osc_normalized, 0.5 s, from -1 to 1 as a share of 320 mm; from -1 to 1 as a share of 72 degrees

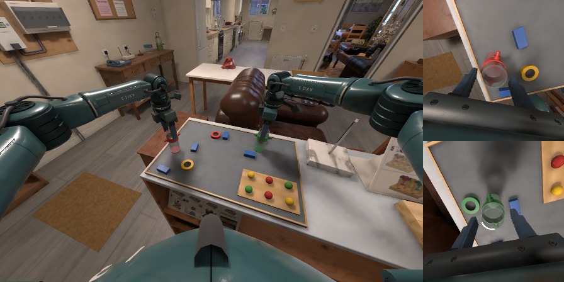R 603 -233 965, -1 -1 -100, -92 39 0, 64. L 593 180 962, 1 -3 -100, -74 -68 1, 62. Base. Camera 113 0 1348, 74 0 -67, 0 -100 0

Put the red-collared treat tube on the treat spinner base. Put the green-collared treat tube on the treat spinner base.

[0.001, 0.002, -0.083, 0.000, 0.000, 0.000, -0.16, 0.000, -0.001, -0.085, 0.000, 0.000, 0.000, -0.13, 0.000, 0.000, 0.000]
